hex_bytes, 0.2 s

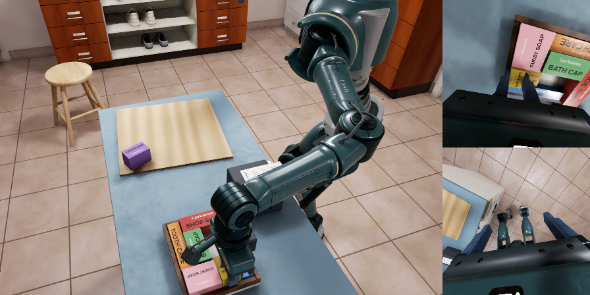R 103 395 1309, 0 100 0, 47 0 88, 110. L 26 652 373, -1 100 0, -35 0 94, 25. Base. Camera 1560, 1 65 76, 100 -1 0

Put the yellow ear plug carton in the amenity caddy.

8008008008008008000007FD7FF826800800800D79800800800
